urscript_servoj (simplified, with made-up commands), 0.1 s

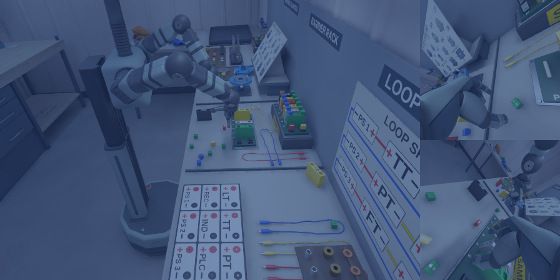R joints 124 31 22 97 -1 -33 -95, 496 -157 116, 0 -1 -100, 10 99 -1, 36, tips 13 6 105, 13 72 105, 5 37 62, -8 34 55. L joints 126 -11 20 102 39 2 45, 540 143 91, 0 0 -100, -82 -57 0, 33, tips 13 -8 105, 13 -71 105, 5 -36 63, -8 -34 56. Torso joints 787. Base. Camera 341 -1212 796, 4 80 -59, 99 -10 -7
right: servoj([2.1659, 0.5383, 0.3906, 1.7000, -0.0178, -0.5693, -1.6651])
right: rq_move(140)
right: set_thumb([0.013, 0.006, 0.105])
right: set_index([0.013, 0.072, 0.105])
right: set_middle([0.005, 0.037, 0.062])
right: set_ring([-0.008, 0.034, 0.055])
left: servoj([2.1980, -0.1931, 0.3526, 1.7804, 0.6767, 0.0339, 0.7928])
left: rq_move(152)
left: set_thumb([0.013, -0.008, 0.105])
left: set_index([0.013, -0.071, 0.105])
left: set_middle([0.005, -0.036, 0.063])
left: set_ring([-0.008, -0.034, 0.056])
set_torso([0.787])
set_base([0.000, 0.000, 0.0000])

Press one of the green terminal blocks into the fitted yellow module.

right: servoj([2.1834, 0.5575, 0.3747, 1.7661, -0.0230, -0.5367, -1.6901])
right: rq_move(139)
right: set_thumb([0.013, 0.005, 0.104])
right: set_index([0.013, 0.073, 0.105])
left: servoj([2.1323, -0.1921, 0.3937, 1.7162, 0.7272, 0.0465, 0.7844])
left: set_thumb([0.013, -0.007, 0.105])
left: set_middle([0.005, -0.036, 0.062])
set_base([0.000, 0.000, -0.0003])
